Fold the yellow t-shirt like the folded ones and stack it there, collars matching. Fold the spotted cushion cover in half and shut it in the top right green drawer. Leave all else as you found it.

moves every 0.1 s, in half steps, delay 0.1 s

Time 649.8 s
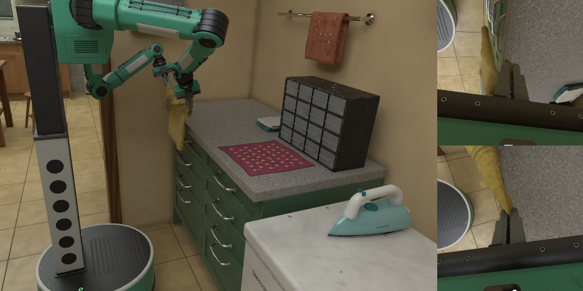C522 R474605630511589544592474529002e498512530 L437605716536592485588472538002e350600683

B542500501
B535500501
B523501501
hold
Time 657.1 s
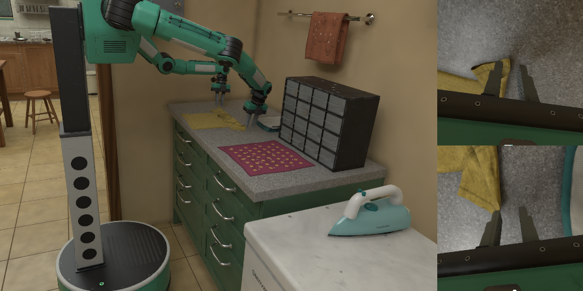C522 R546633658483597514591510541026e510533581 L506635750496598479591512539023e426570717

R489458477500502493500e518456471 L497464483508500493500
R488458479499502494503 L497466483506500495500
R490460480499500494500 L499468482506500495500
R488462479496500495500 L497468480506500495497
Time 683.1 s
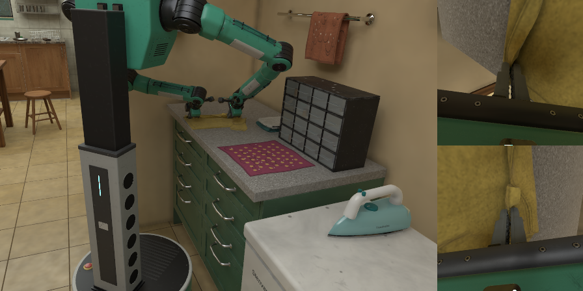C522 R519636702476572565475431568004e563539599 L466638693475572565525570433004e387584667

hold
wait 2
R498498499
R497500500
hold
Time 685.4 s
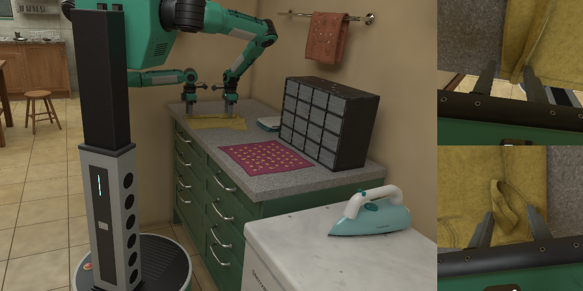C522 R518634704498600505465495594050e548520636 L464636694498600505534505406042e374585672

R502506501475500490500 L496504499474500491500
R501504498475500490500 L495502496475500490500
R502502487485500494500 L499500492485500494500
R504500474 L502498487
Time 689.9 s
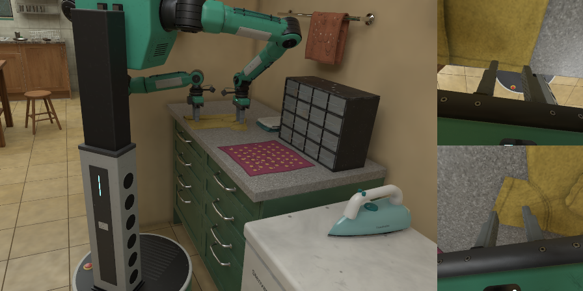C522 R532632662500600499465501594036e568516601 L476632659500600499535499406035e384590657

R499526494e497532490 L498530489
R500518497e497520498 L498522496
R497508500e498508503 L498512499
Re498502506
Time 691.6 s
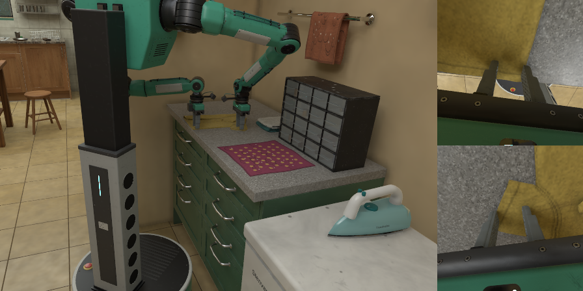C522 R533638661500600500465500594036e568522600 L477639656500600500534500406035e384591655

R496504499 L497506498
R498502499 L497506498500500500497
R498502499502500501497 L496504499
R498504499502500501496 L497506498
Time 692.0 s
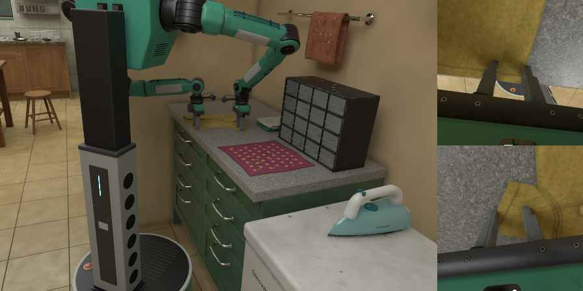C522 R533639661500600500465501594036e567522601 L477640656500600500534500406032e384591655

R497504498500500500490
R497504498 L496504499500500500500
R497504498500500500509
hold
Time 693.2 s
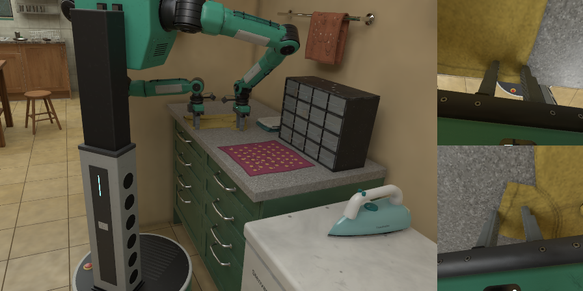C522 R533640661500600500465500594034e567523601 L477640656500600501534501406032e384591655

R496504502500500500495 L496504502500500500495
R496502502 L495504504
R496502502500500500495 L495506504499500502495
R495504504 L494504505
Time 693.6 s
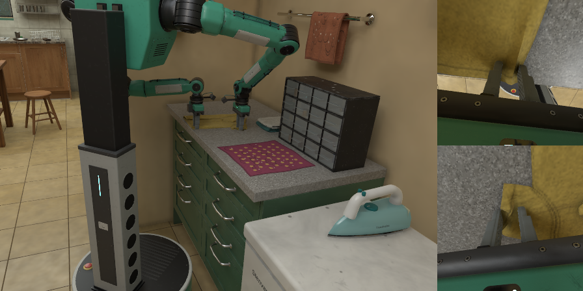C522 R533640662500600500465500594019e567523601 L477640657500600501534501406019e384591655

R495504504500500500495 L494504505500500500495
R496502502 L494504505
R496502502500500500495 L495506504500500500496
R496504502 L494504505
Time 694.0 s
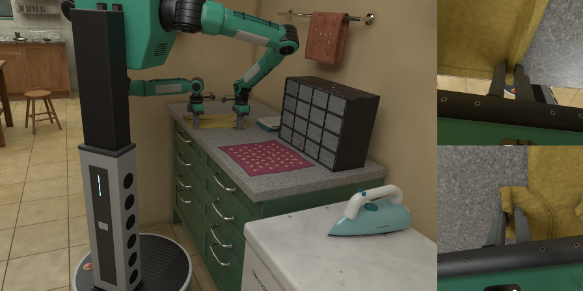C522 R532640663500600500465500594009e567523602 L477640658500600501534501406010e383591655

R496504502500500500497 L494504505500498500497
R496504502 L494506505
R496504505 L494506505500500500495
L494504505
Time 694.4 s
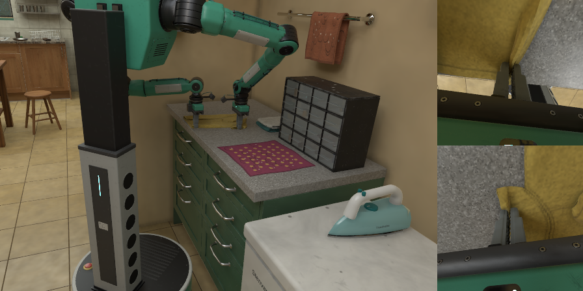C522 R532640663500600500465500594003e566523603 L476640659500600501535500406003e383591656

R496504502
L495506504
hold
hold
hold
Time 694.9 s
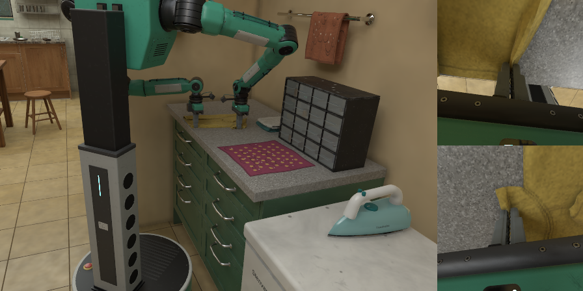C522 R532640664500600500465500594003e566523603 L476640659501600501534500406003e383591656

hold
R497494500497500498500 L494502501497500500500
R497484500492500497500 L496498502493500500500
R496478505491500496500 L495496504491500499500
R495472506491500496500 L493492502491500499500
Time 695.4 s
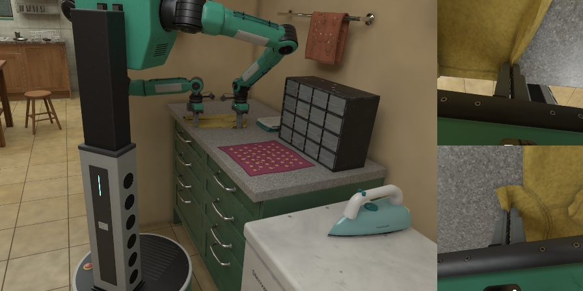C522 R532638665501600497465504594003e566523604 L476640660501600497534497406003e382591656

R493470510491500496500 L494490501491500496500
R491470513491500496500 L496488502491500496500
R490470520491500496500 L496488505491500496500
R490472525488500496500 L495488506489500495500
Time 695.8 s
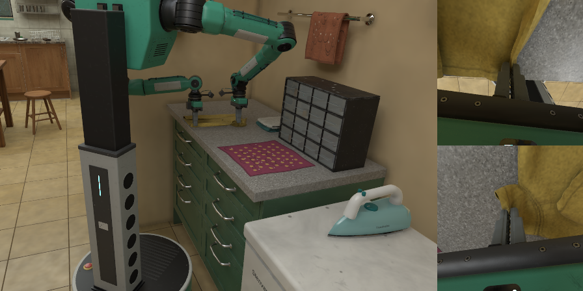C522 R530632667504599490465511593003e565520608 L475638660503599490534490407003e381591657

R486472529488500496500 L494490508488500496500
R482474534489500495500 L493490510488500496500
R482476539488500493500 L493490510489500495500
R481480540486500495500 L492492511489498495500
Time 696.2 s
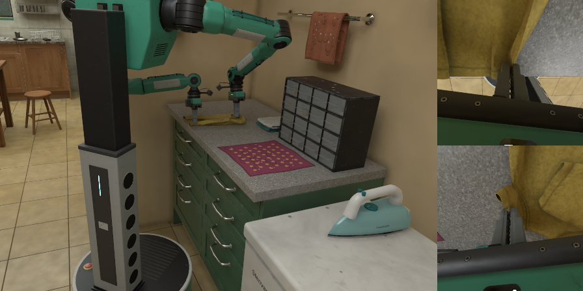C522 R528626674507598481466520592003e561519617 L475636663506598482534481408003e380591658

R480484545486500495500 L492494511488500496500
R479488546488500493500 L493494512486500495500
R479494546488500493500 L493494512486500495500
R479498546488500496500 L492496514486500495500
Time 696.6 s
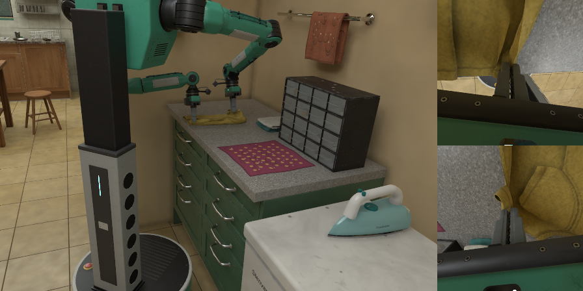C522 R524624684511595471467531589003e554519629 L474635665509596473533471410003e378591659

R480502545488500496500 L493498512489500495500
R479508542488500493500 L492498511489500495500
R482512539488500493500 L493500510489500495500
R484512535489500495500 L493502510488500496500
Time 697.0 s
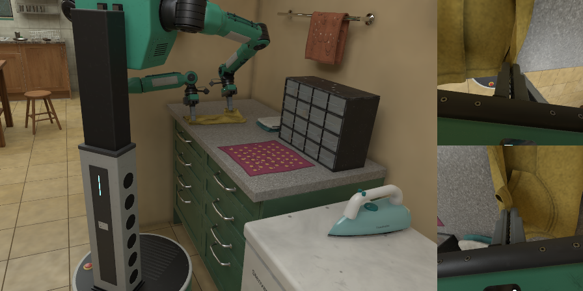C522 R520625694514591462469541586003e542523641 L473635668513593464532462413003e377591660

R486514529491500496500 L494502508488500496500
R487518525491500496500 L495502506489500495500
R489518519489500495500 L496502505491500496500
R489518515491500496500 L495502504491500496500
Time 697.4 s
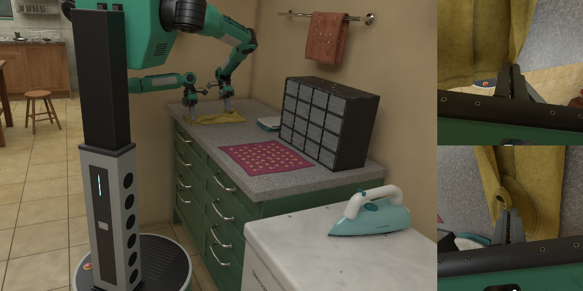C522 R518629701517587454470549582003e530530649 L472636670516589457531454417003e376591661

R495518511491500496500 L496502502491500496500
R497518508491498496500 L497504500492500497500
R498516503492498497500 L498502499492500497500
R498514499495500496500 L498502499492500497500
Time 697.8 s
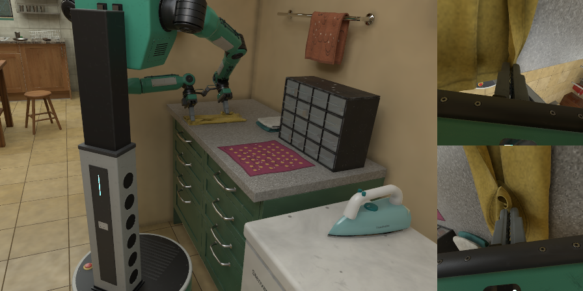C522 R517633704519583448471556578003e519536654 L472637671518585451529448420003e376591661

R500508497497500498500
hold
hold
hold
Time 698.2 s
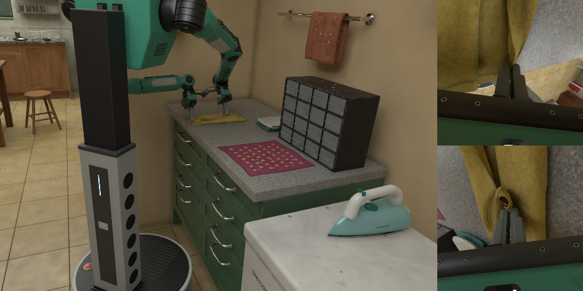C522 R517635704520582446472558577003e514540655 L472637671519584449529446421003e376591660

hold
hold
hold
R498496496
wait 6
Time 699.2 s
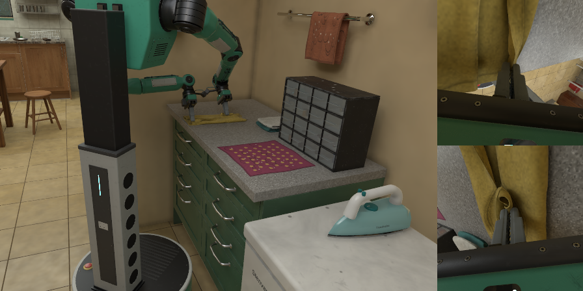C522 R517635704520582446472558577003e514539655 L472637671518584449529446421003e376591660

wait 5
R502496494509500504515 L500498497508500503512
R503494490520500507531 L500496493515500506526
R505492486523500509500 L501496491520500507500
R502492487523500509515 L501496491520500507510
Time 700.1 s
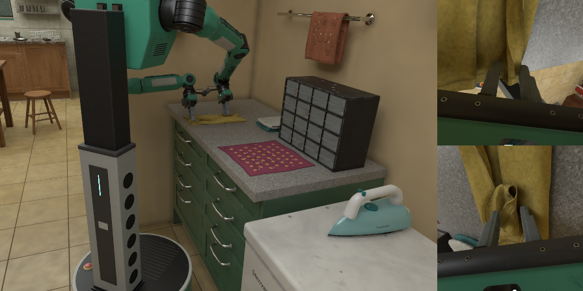C522 R517635703518587454470549582034e522536652 L472637671516588455530452417029e376591660

R501492491521502508500 L501496496520500507500
R499494494523502509505e546476474 L500496497521500508504
R499496494523500509500 L498498499521500508500
R499496494523500509500 L498498499524500508500
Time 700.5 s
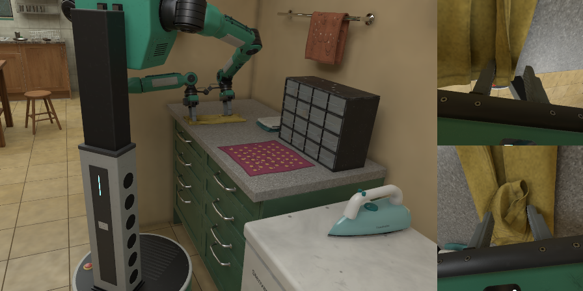C522 R518634701511595469468533589050e535530645 L472637670511595470533468411042e376591661

R500498497526500509500 L498498499526500509500
R498500499529500511500 L498498499527500510500
R497500498533500512500 L497498500531500512500
R497498498533500512500 L496498499533500512500
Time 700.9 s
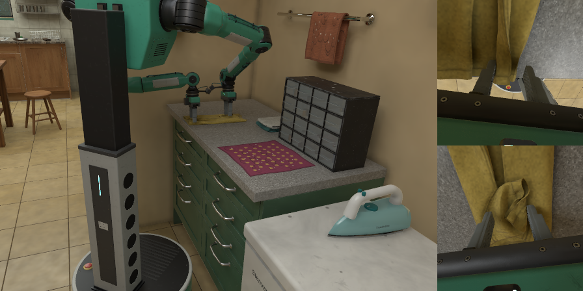C522 R518634701504599489466511593050e545526637 L472637670504599489534488407042e378590661

R497498500531500512500 L497498500532500511500
R496500502529500511500 L496498502527500510500
R494500501521500508500 L495498504521500508500
R494500501514500505500 L495500506515500506500
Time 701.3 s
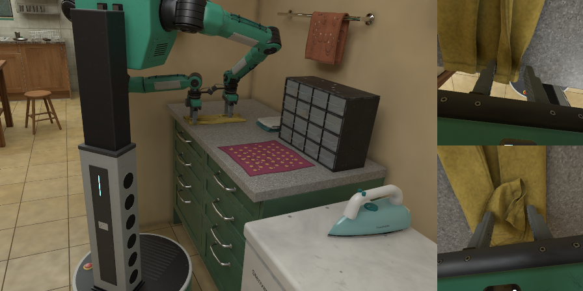C522 R518634701496599512466487593050e553526627 L472636670496599511534512407042e381589662

R494498508 L493500510
R491500516 L491500513
R487500525 L489498519
R483500530 L487498525
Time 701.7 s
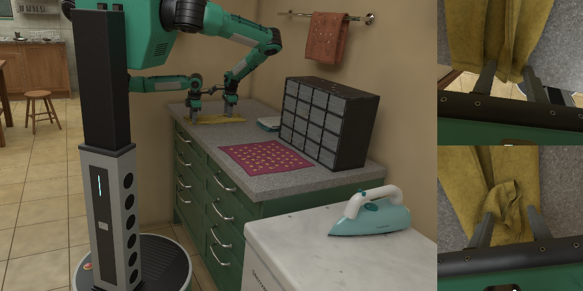C522 R517634704494599516466483593050e554527626 L471637673494598516534517408042e381588662

R484498533 L487498525
R484498533 L488498523
R485500531 L487498525
R484500533 L487498525
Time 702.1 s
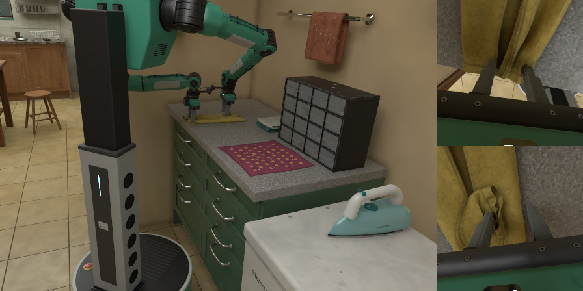C522 R514634711494599516466483593050e550529631 L469637678494599516534517407042e379588665

R482498534 L487498525
R484496533 L488498523
R487496525 L489498519
R491496516 L492496514
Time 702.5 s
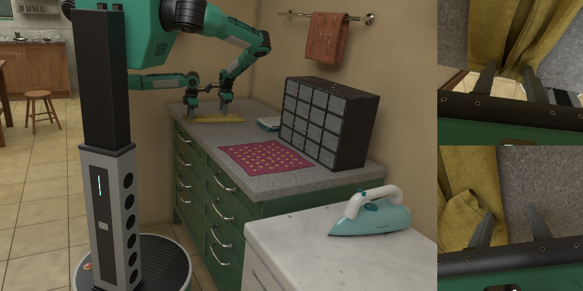C522 R511635719494599516466483593050e544530636 L467637684494599516534517407042e377587667

R494488508 L497490510498500499500
R499476502498500499500 L502484507497500498504
R501464498497500498500 L505478504492500497500
R501458498497500498500 L506476502491500496500
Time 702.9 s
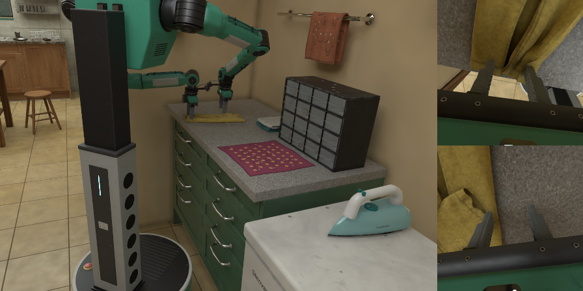C522 R510631720494599515466484593050e543530638 L467635686495599514534515407046e377586669

R504464495496500499500 L506482502491500496500
R505474489496500499503 L506488499492500497500
R511480478 L505490496494500498500
R518478469497500498503 L505490494494500498503
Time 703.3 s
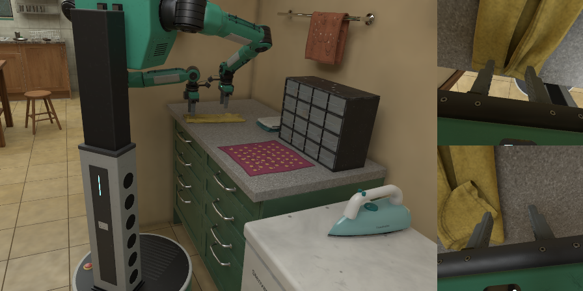C522 R512625719495599512466487593053e545525637 L468631687497600507535508406046e378585669

R523476458 L506492492494500498500
R525478452496500499503 L507492490494500498500
R528478448496500499500e530476470 L508490489492500497500
R528478451497500498500 L508492489494500495500
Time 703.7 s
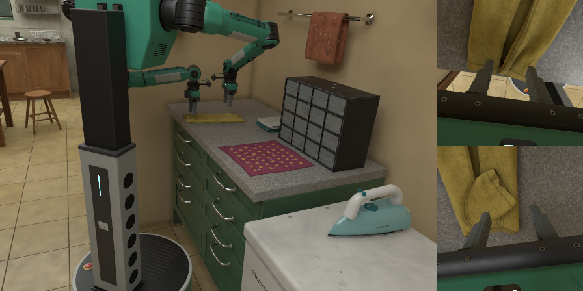C522 R517621710496599509466490593059e552521631 L470630685499600502534503406049e379585669

R516486467 L503494492497500498500
hold
R497498498 L497498500
hold
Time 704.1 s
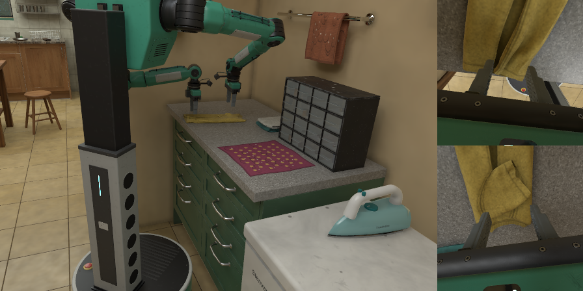C522 R521618704497600509466491593059e556517626 L472629684500600500534500406049e380585669

hold
hold
R502492484500508503500
R505488466500516503500
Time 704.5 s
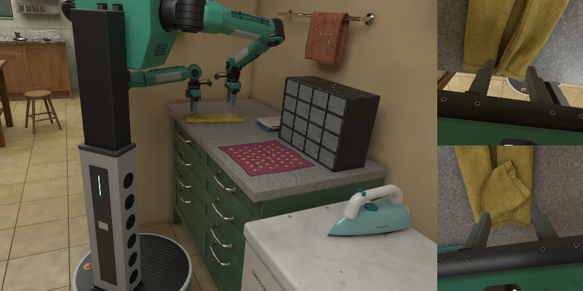C522 R521618704497600508466491594059e556517626 L471629684500600500534500406049e380585669

R507486450502524504500
R506484440504530505497
R507482436505534506500
R506482438504536508500
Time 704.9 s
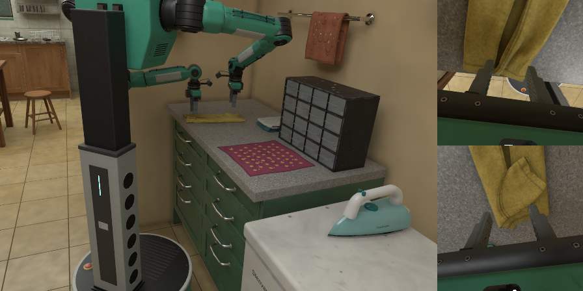C522 R523616693495599511486488598056e562516617 L472629684500600500534500406049e380585669

R505486439504536508500
R504488444502534507500
R504490444501534508500
R504490444501534508497
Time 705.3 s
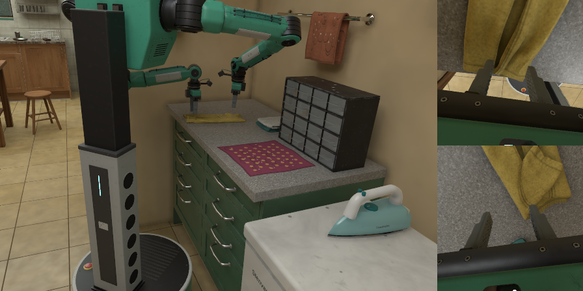C522 R524613681493598516513485598056e568514602 L471629684500600500535500406049e380585669

R502492442501534508500e514494446
R502494447504534508500
R500494448504534508500
R500496448501534508500
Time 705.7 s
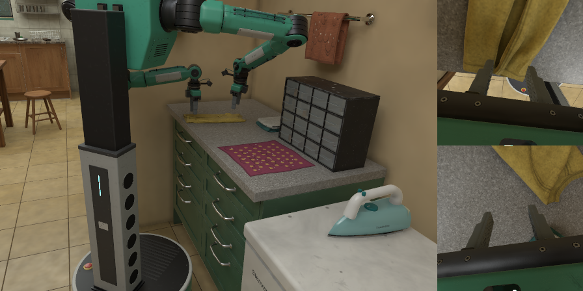C522 R526612669491598520539485591053e572513589 L471629684500600500534500406049e380585669

R500496448500534510500
R499496450502534511500
R500494453502534511500
R501496451500534510497
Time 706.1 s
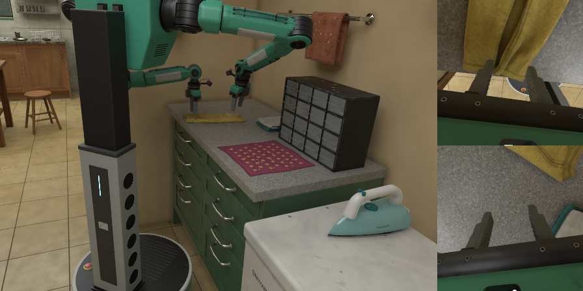C522 R526611658489596524562488577053e573514576 L472629684500600500534500406049e380585669

R500496453500534510500
R497496453502534511500
R499496454502532511500
R499498454500532510500
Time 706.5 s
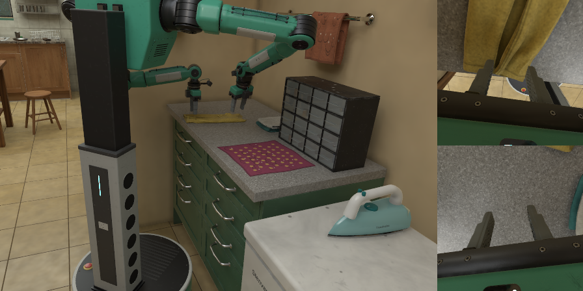C522 R527611648488595528581493559050e573513563 L471629684500600500534500406049e380585669

R497498456499534512500
R496498458501532513500
R496498465500526510500
R496498475500518507500
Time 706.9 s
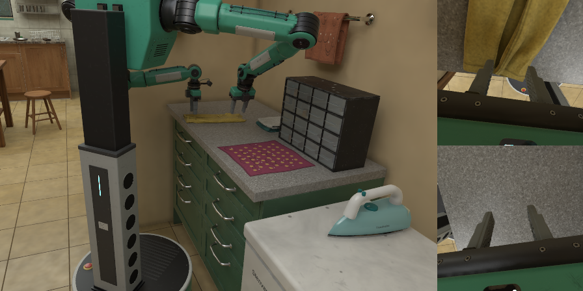C522 R527611639486594531593501538050e572511552 L471629684500600500534500406049e380585669

R497498488500510503500
hold
R497498500
hold
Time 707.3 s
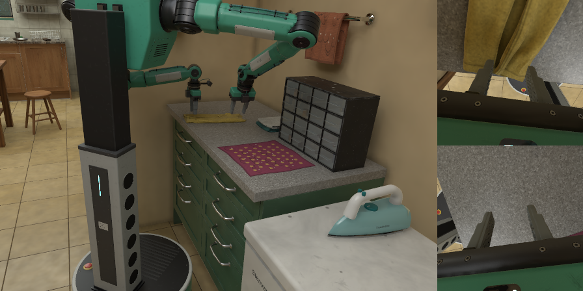C522 R527611636486594532595503532050e571510549 L471629684500600500535500406049e380585669

hold
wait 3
R497500500
hold
R496498499
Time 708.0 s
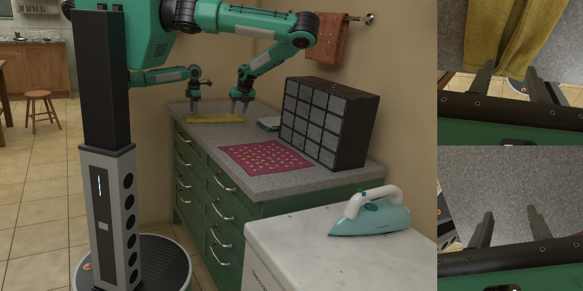C522 R527611637486594532595503532050e571510549 L471629684500600500534500406049e380585669

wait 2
R497498500 L496498499 B500500499
R495498504 L494498501500498500500 B500500498
R494498505500498500500 L492498501 B500500496
R492498507 L490498503500498500500 B500500495
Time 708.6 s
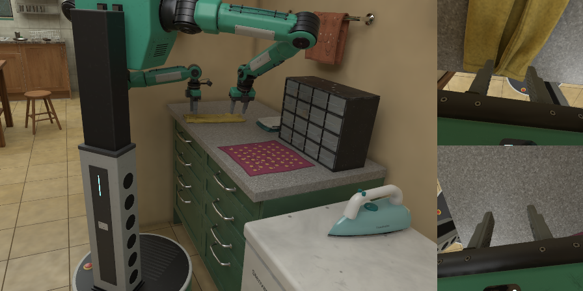C522 R526611637486594532595503532050e571511549 L471629684500600500535500406049e380585669

R492498507500498500500 L488498503500498500500 B500500494
R491498509500496500500 L486498505500496500500 B500500493
R491498513e505498524 L485498507 B500500491
R489498515500496500500e504502525 L482498507500496500500 B500501490
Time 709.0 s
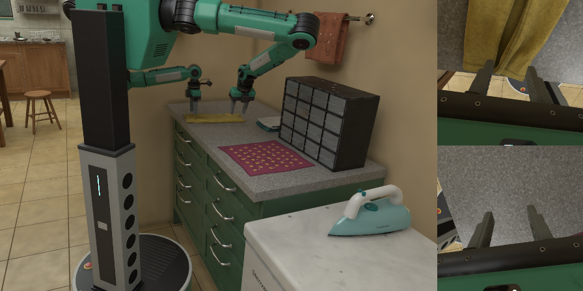C522 R527611637486594532595503532050e571511548 L471629684499600500535500406049e380586670

R488498516500496500500e504504525 L482500507500496500500 B501501489
R485498517500496500500 L479500509500496500500 B501500488
R487496521500494500500 L479498509501494498500 B500500487
R489500519500494500500 L479498509501494498500 B500500486
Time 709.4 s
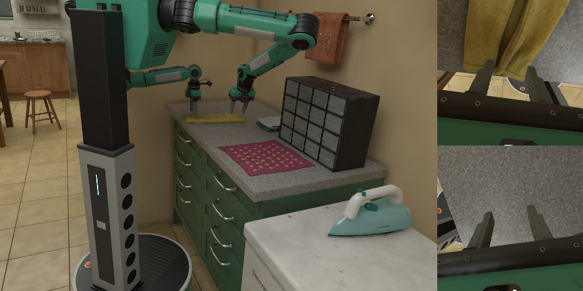C522 R526611637486594532595504532050e571512548 L471629684499600500535500406049e380586671

R486498519500494500500 L476498510500494500500 B500500485
R482498524500494500500 L473498510500494500500 B501501484
R483498527501494498500 L473498513500494500500 B501501483
R482498529501492498500 L469498515500492500500e479498509 B500500482
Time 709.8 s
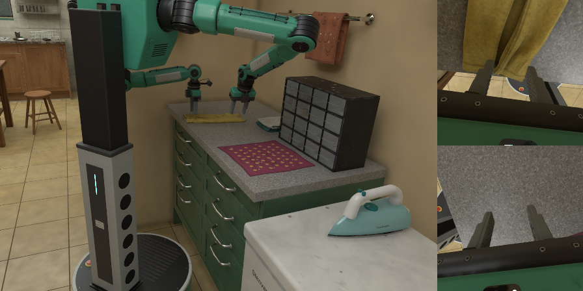C522 R527611637486594532595504532050e570513547 L471629684500600500535500406049e379587673

R482498529500492500500 L471498513500492500500 B500500481
R483498527500492500500 L470498510500492500500 B501501480
R480498527500492500500 L468498514500492500500 B501501480
R479498532500492500500 L467498518500492500500 B500500479
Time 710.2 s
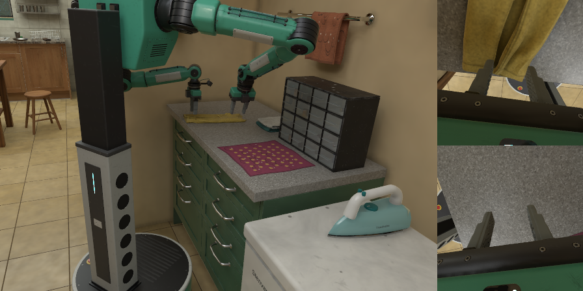C522 R527611637486594532595503532050e570515545 L472629684500600500535500406049e379587677

R480498535500492500500 L465500517500492500500 B500500478
R481498533500492500500 L465500514500492500500 B500501478
R479496532500492500500 L464498516500490500500 B501501478
R477496535501490498500 L463498517500490500500 B501500476
